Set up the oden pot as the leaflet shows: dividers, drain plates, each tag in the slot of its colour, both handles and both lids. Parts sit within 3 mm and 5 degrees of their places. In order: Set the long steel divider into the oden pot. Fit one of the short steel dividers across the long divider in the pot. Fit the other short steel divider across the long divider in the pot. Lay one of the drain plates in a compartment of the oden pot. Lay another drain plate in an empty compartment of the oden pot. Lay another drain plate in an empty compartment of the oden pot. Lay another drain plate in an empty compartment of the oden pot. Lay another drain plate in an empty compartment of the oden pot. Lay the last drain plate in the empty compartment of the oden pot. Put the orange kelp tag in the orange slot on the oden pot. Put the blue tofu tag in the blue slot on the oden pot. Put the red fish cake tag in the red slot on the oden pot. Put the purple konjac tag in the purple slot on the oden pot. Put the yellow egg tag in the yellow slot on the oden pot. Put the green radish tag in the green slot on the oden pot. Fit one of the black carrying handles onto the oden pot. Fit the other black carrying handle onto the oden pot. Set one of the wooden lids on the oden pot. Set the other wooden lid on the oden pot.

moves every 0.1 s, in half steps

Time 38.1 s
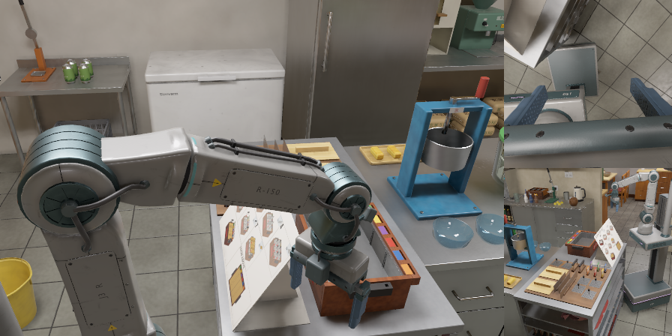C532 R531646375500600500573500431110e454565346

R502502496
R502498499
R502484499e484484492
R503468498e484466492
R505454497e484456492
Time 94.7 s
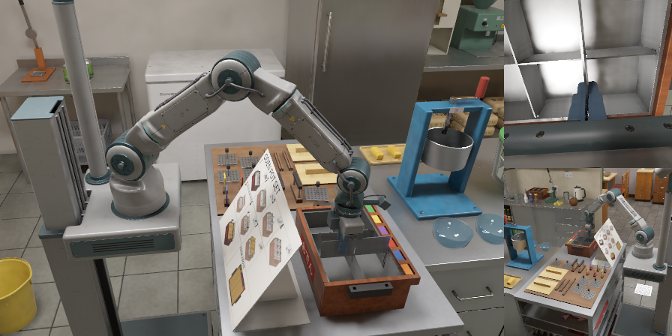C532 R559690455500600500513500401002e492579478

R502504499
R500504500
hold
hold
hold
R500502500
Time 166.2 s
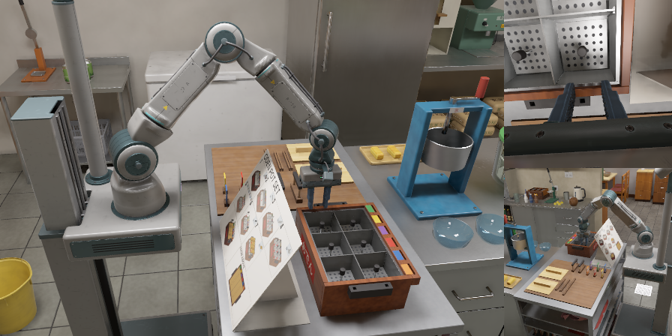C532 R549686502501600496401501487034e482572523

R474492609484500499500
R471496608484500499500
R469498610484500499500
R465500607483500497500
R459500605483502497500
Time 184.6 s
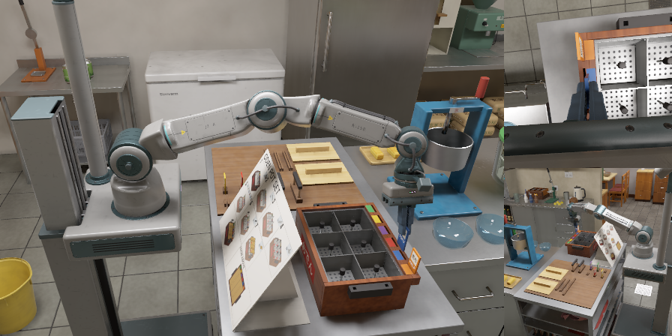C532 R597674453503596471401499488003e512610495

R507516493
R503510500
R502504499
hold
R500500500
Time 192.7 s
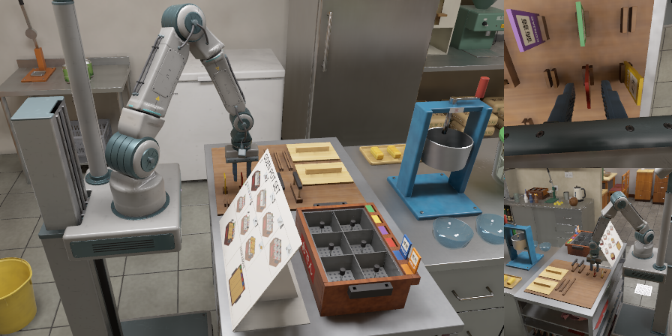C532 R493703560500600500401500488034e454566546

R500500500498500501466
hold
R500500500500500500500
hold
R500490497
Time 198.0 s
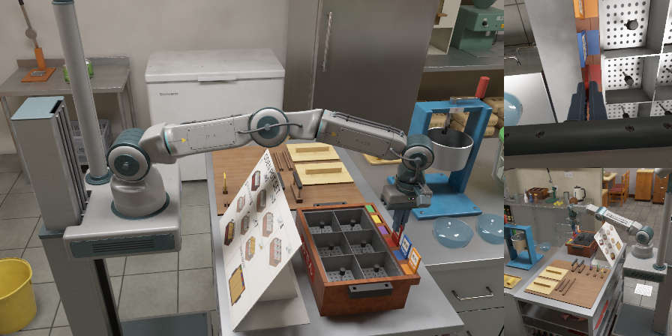C532 R597680464500600501401500488003e513615488

R500512500
R500512500
R500510500
R500506500
hold
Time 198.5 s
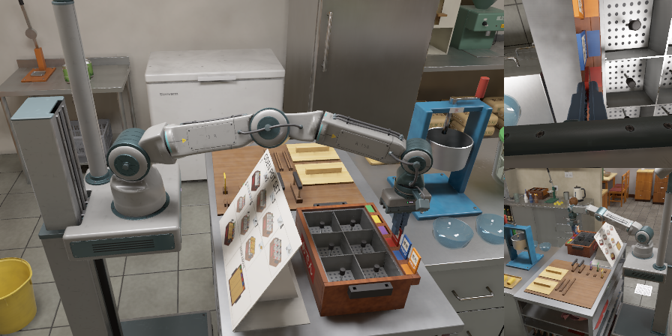C532 R597682464500600500401500488003e513616488

hold
R500504500501500502531
hold
hold
hold
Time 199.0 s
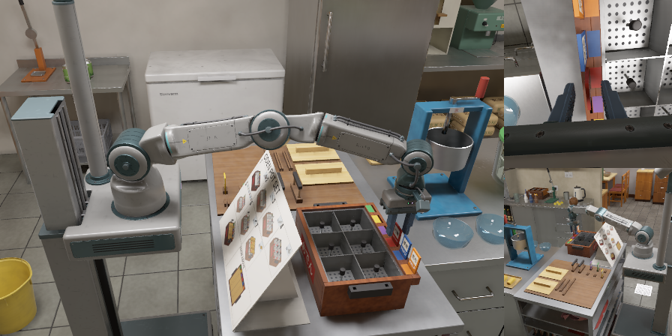C532 R598683464499600501401499488034e513617487

R499486498
R500468500
R496454505
R489452515
R475458537
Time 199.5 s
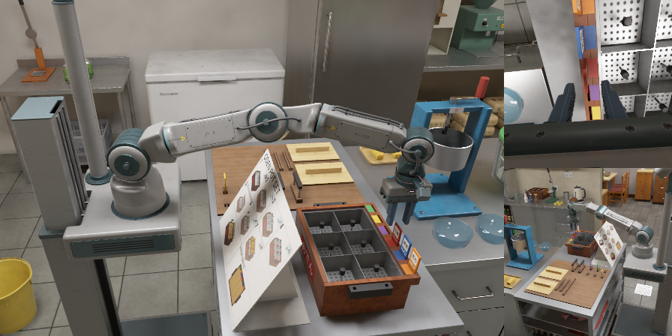C532 R596674466499600501401499488034e512612488

R456468563497500500500e466404580
R443478582
R435486592497500500500
R434494590496500501500
R434498590496500501500
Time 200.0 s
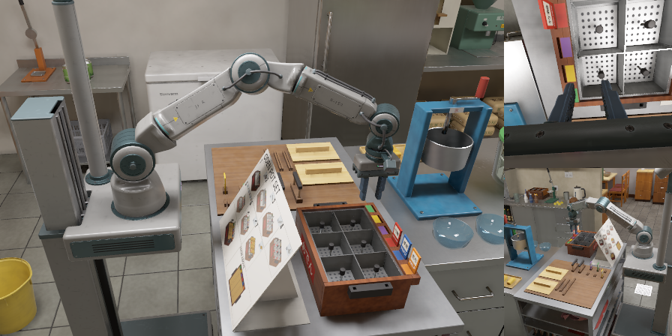C532 R581670488500600498401500488034e500589509

R435500595496500501500
R433500593496500501500
R432500592496500501500
R432500592497500500500
R430500588496500501500
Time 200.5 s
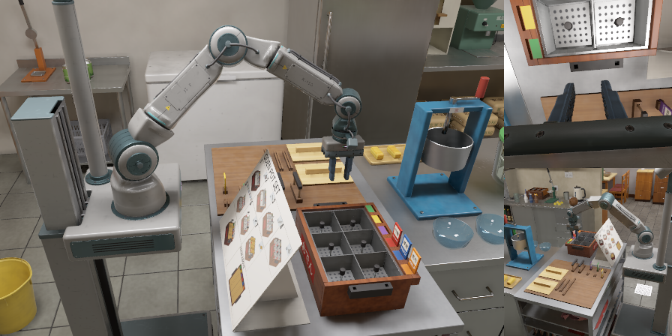C532 R564670513501600494401500488034e485576525

R426500586496500501500
R421498582496500501500
R416498576497500500500e430468539
R411500568497500500500e428466533
R404500558496500501500
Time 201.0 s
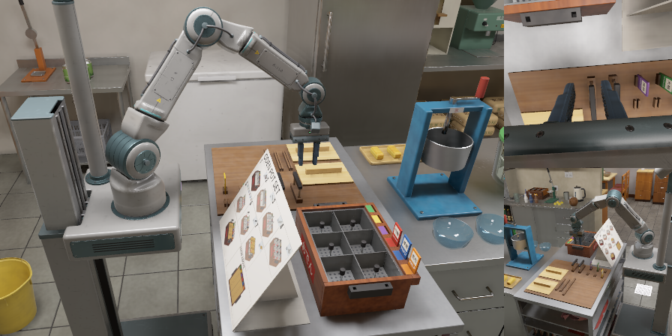C532 R543670533501600490401500488034e468567536

R399502547496500501500
R398504535496500501500
R402512525496500501500
R413524519
R429542513497500500500
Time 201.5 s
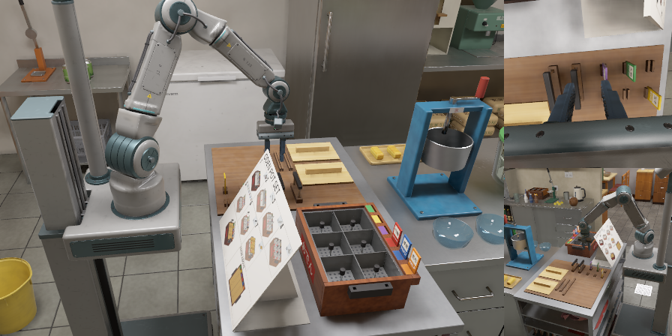C532 R520672540501599487401500488034e451559537

R445560512497500500500
R460568509
R476570504498500501500
R488560501
R496544501
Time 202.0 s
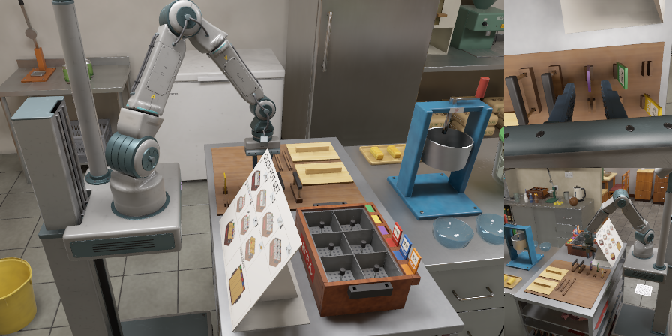C532 R510689542502599485401500488034e452563544

R498526501
R500510500
hold
hold
R500516500
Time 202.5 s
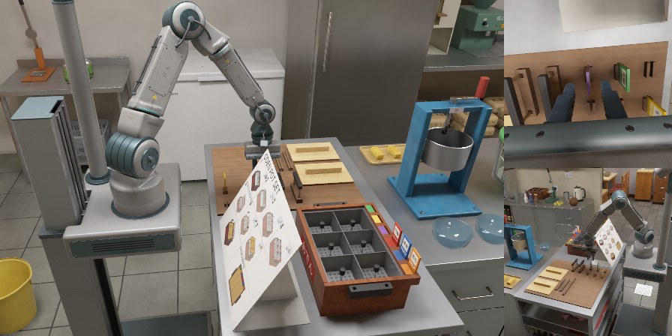C532 R510692542502599485401500488034e454565545

R500532500
R500544500
R498544501
R499536498
R500524500
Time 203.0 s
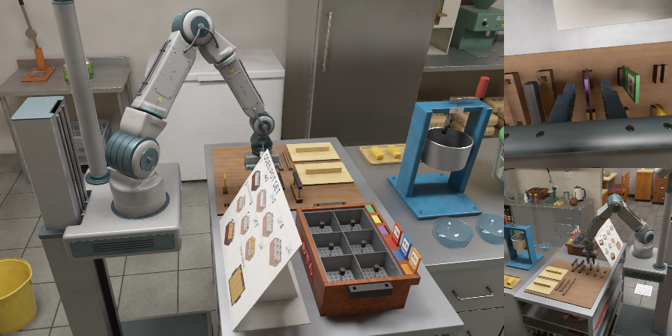C532 R510702542501599485401500488034e459570549

R500512500
hold
hold
R500500500
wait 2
R500500500500500500466
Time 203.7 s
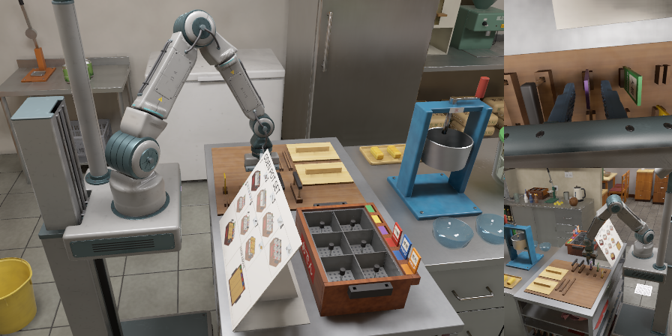C532 R510703542501599485401500488034e460571549

hold
hold
hold
R500490500
R500472500
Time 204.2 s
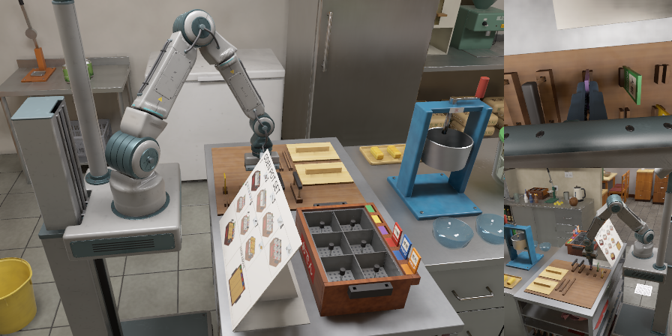C532 R510702543501599485401500488003e460571549

R502448499
R506424498
R515410497
R527408496
R541418496
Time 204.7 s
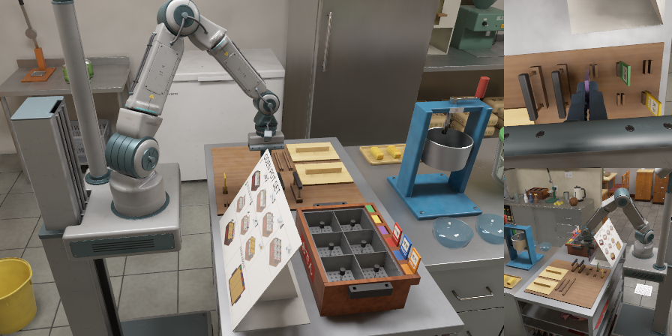C532 R514681542502599486401500488003e451562542

R554434494
R569454493
R584474490
R593488483
R601496473
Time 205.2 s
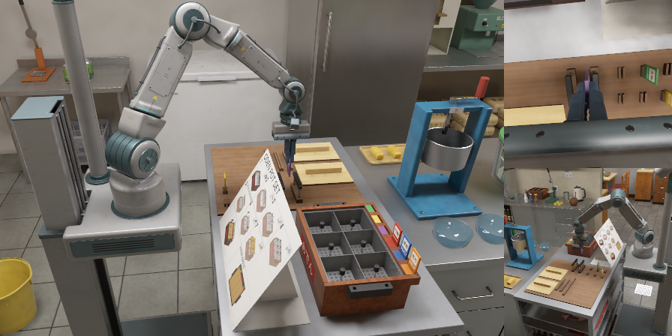C532 R534672539501599485401499488003e459564540

R602500460
R600500444
R595500433
R589500425
R583500420
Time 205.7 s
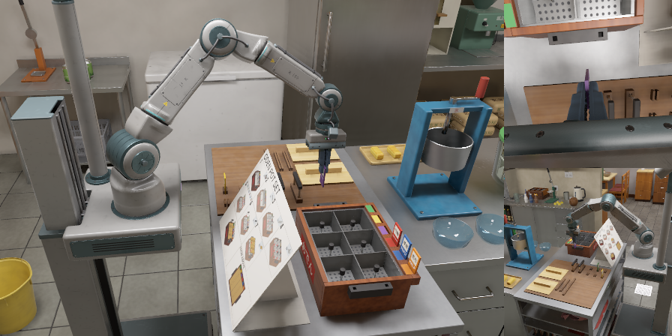C532 R559673523501599485401499488003e477574536

R578500416
R576500413
R572500411
R573500409499500498500
R572500408
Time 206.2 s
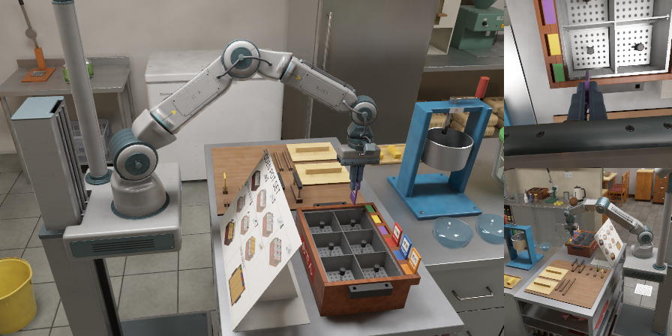C532 R578673499501599485401499488003e493584524

R570502409
R568504413
R562506422
R552508434
R537510452
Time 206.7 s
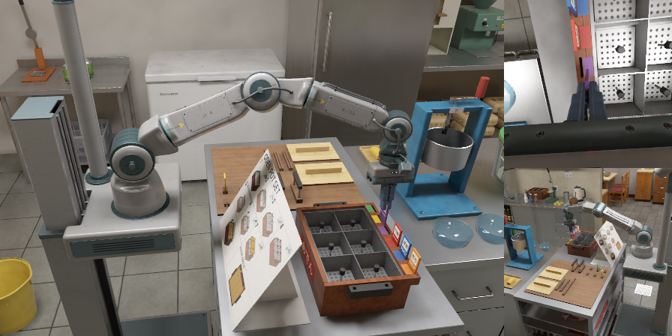C532 R593674480501599485401499488003e507600508

R522512472
R511512488
R504508495
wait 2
R500500500
hold
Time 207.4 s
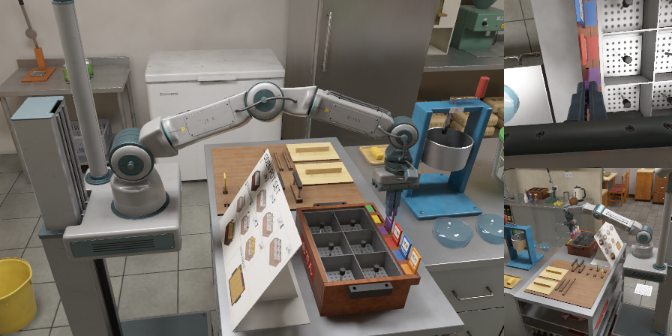C532 R596676476502599485401500488003e510605504

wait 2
R500504500
R500506500
R500510500
R500510500
R498512501
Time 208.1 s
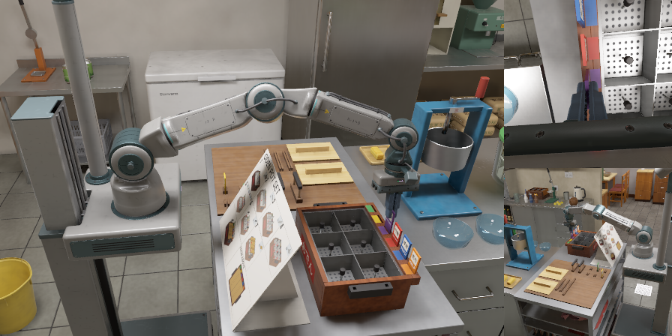C532 R596678476501599485401500488003e510606504

R500512500
R500512500
R500512500
R500512500
R500510500
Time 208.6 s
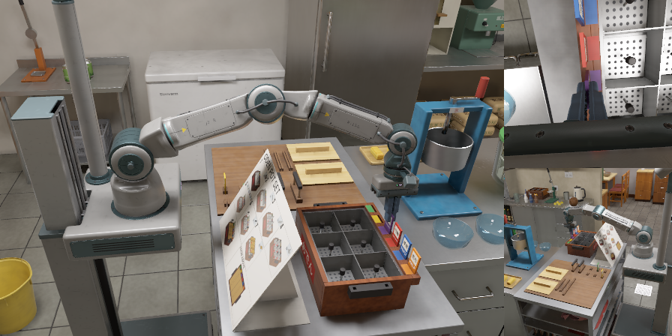C532 R596682476501599485401500488003e510607504

R500508500
hold
hold
hold
hold
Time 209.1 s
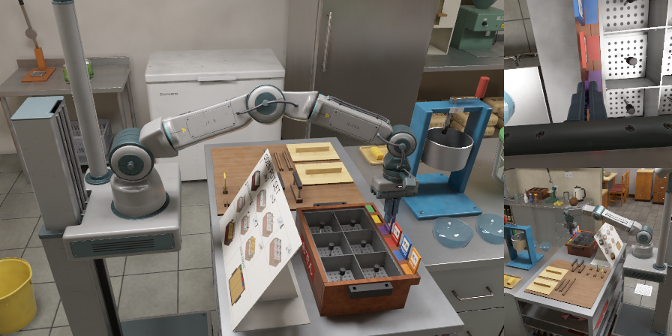C532 R596682476502599485401500488003e510607504

hold
R500502500500502500531
hold
hold
hold
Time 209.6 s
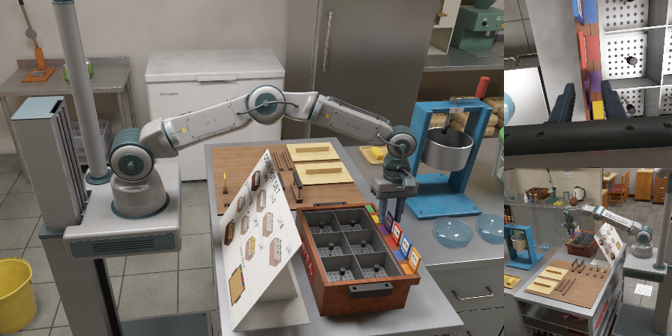C532 R596683476501599485401500489034e510608504

R499494498
R500476500
R498460501
R490452510
R476456522
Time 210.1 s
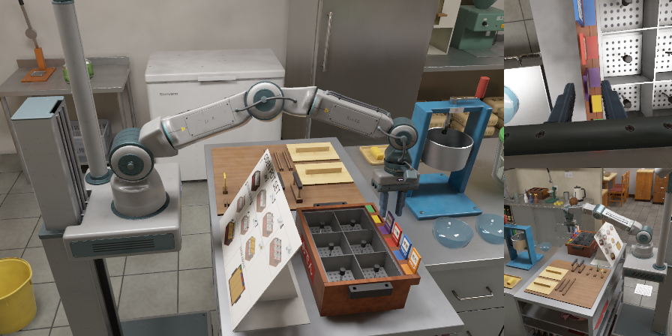C532 R595676477501599485401500489034e509604505

R456464545501498502500
R437474564e450426562
R424484576503500500500e441424569
R420490581
R420496581504500502500
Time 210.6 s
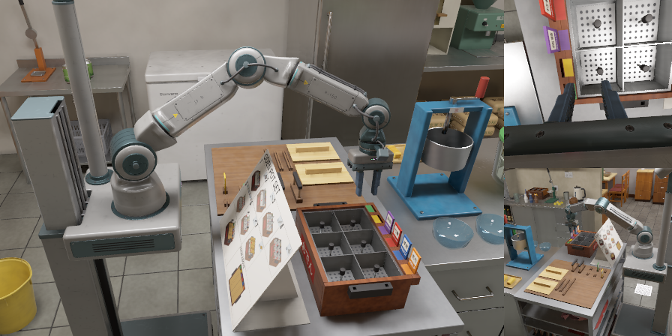C532 R580670493502599487401500488034e496586519

R420498581504500502500
R420500581504500502500
R418500582503500500500
R418500582503500500500
R420500581504500502500
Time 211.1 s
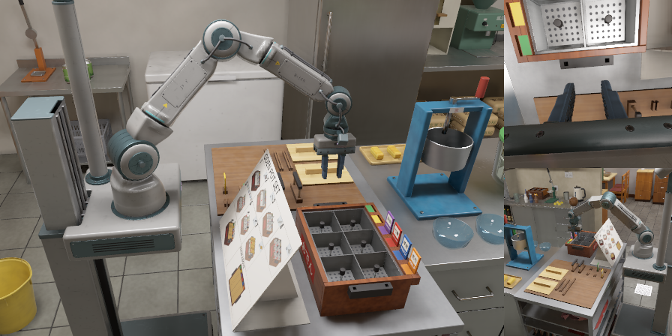C532 R559670515501599490401500488034e479572530

R419500579504500502500
R419500579504500502500
R416500579
R414500575503500500500
R412500569506500501500
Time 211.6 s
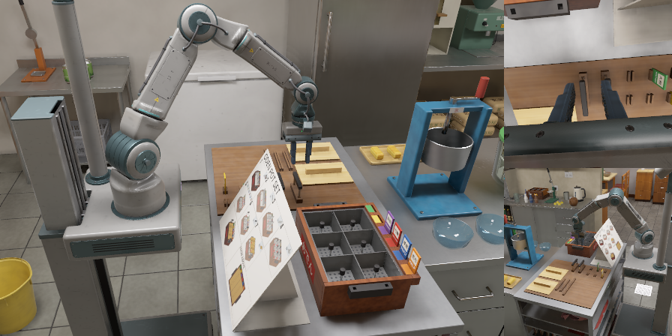C532 R537670536501600492401500488034e462563535

R408498564
R404500558504502502500
R399500554503500500500
R396500546503500500500
R393500536504500502500
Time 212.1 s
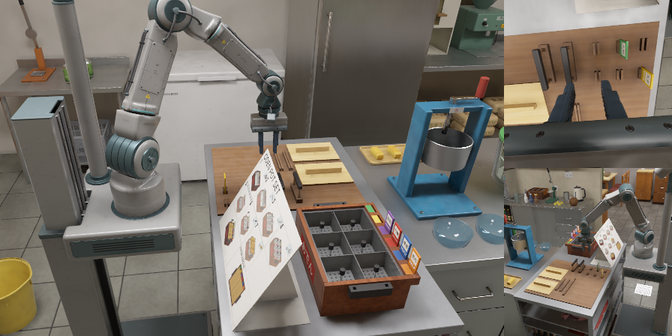C532 R515670550501600496401500488034e446556533

R394504526504500502500
R395508520504500502500
R404520516503500500500
R417536514503500500500
R432554511
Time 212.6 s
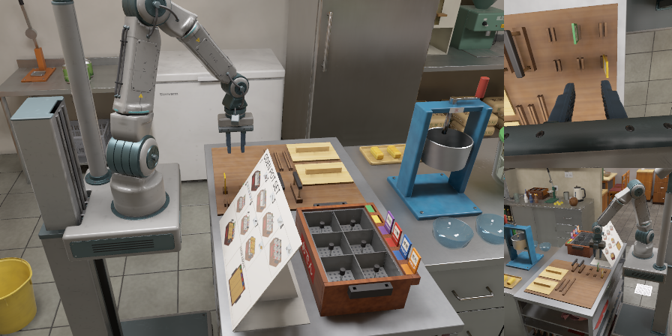C532 R486674556500600499401500488034e435551526

R448566510503500500500
R466570507
R482564503501500502500
R493548500
R498532501
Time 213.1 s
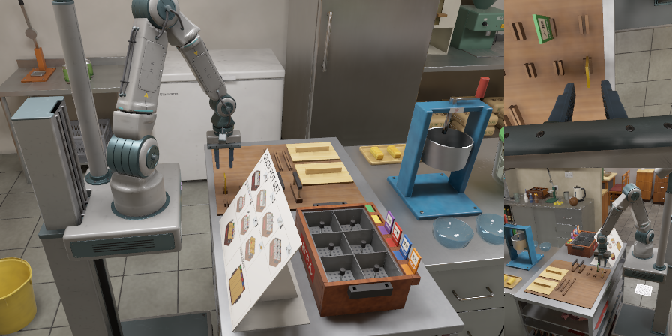C532 R478690558500600499401500488034e438555536

R500516500
hold
hold
R500500500
R500514500
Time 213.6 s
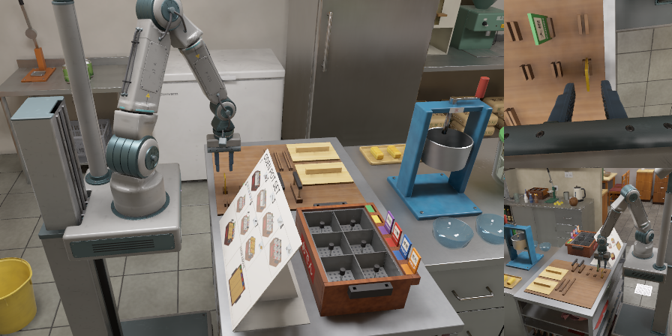C532 R478692558500600500401500488034e440556537

R503530500500498500500
R502542499
R500544500
R500536500
R500524500
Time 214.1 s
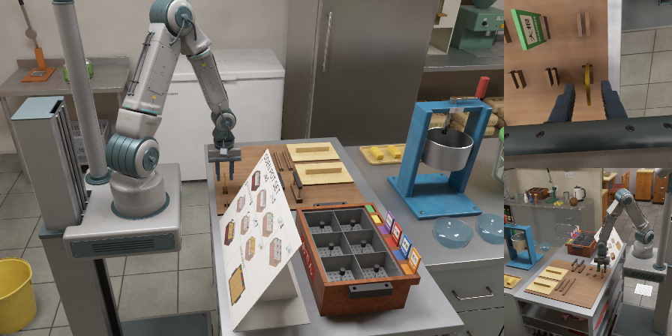C532 R478702558500600500401500487034e447561543

R500512500
hold
hold
hold
R500500500500500500466
hold
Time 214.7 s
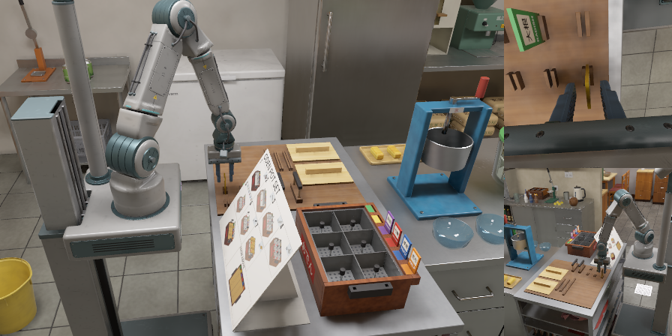C532 R478703558500600500401500487017e448562544

hold
hold
R500490500
R500472500
R502448499
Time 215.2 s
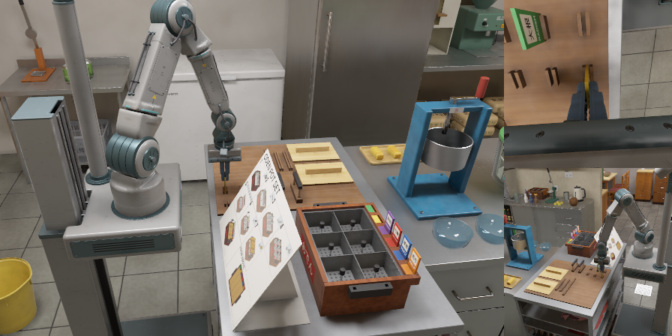C532 R478701558500600500401500487003e446561543

R506424498
R515412497
R527412496
R544422496
R558436496
